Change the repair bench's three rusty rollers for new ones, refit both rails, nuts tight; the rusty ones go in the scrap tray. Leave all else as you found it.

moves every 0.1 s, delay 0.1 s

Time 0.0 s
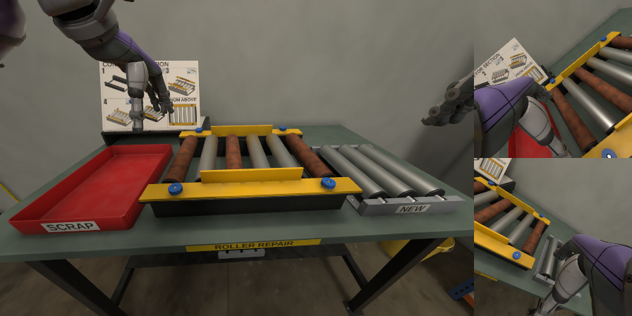C532 R572518291500600500507500600096t515488623i521606624m504606625r487607622e622515236 L459524328500600500494500400096t515512623i521394624m504394625r487393622e399512273 E504532

hold
B501497503
B504491509
B508482518
B512475525
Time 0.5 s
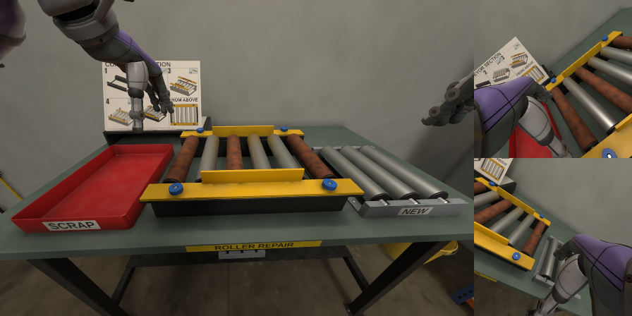C532 R572517291500600500507500600096t515488623i521606624m504606625r487607622e621515235 L459524328500600500494500400096t515512623i521394624m504394625r487393622e399512274 E504532

B514471529
B513473528
B511477524
B507483517
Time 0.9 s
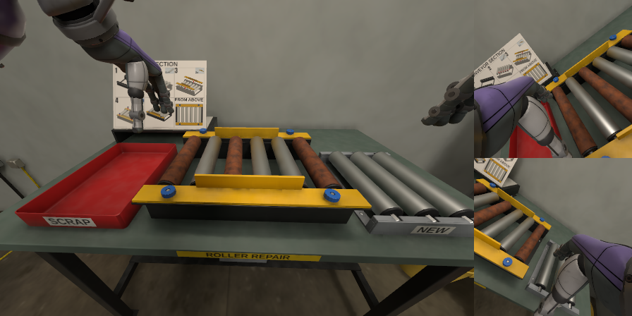C532 R572518291500600500507500600096t515488623i521606624m504606625r487607622e620515234 L459524328500600500494500400096t515512623i521394624m504394625r487393622e398512274 E504532

B503492508
hold
hold
hold
